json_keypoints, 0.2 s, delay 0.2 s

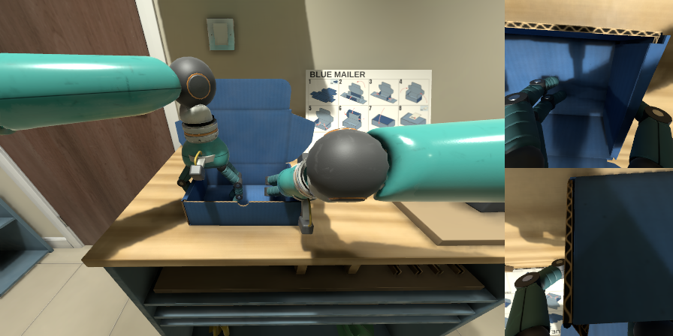R 512 -88 28, 72 2 -69, -1 100 1, 10, tips 0 -15 127, 12 14 129, -12 11 130. L 496 89 18, 3 -2 -100, 0 100 -2, 76, tips 0 47 145, 12 -51 146, -12 -41 146. Base. Head 0 31. Camera 197 0 277, 85 0 -52, 0 -100 0
{"right": {"points": [425.6, -89.9, 111.3, 512.2, -102.6, 27.9, 511.9, -72.6, 28.4], "thumb": [0.0, -14.6, 127.3], "index": [11.5, 13.9, 128.9], "middle": [-11.5, 11.1, 130.1]}, "left": {"points": [491.5, 90.8, 138.1, 495.5, 136.9, 17.4, 495.8, 40.6, 19.0], "thumb": [0.0, 47.0, 145.4], "index": [11.5, -51.3, 145.9], "middle": [-11.5, -41.5, 146.1]}, "base": [0.0, 0.0, 0.000], "head": [-0.002, 0.549]}

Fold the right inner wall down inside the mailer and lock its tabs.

{"right": {"points": [427.8, -101.2, 110.8, 513.7, -98.2, 26.4, 512.2, -78.3, 28.0], "thumb": [0.0, -1.5, 121.2], "index": [11.5, 5.0, 126.0], "middle": [-11.5, -3.8, 122.2]}, "left": {"points": [490.8, 89.2, 132.0, 494.7, 130.2, 12.1, 494.8, 48.8, 12.0], "thumb": [0.0, 41.0, 145.4], "index": [11.5, -44.9, 146.9], "middle": [-11.5, -41.6, 146.3]}, "base": [0.0, -0.1, 0.000], "head": [0.000, 0.548]}
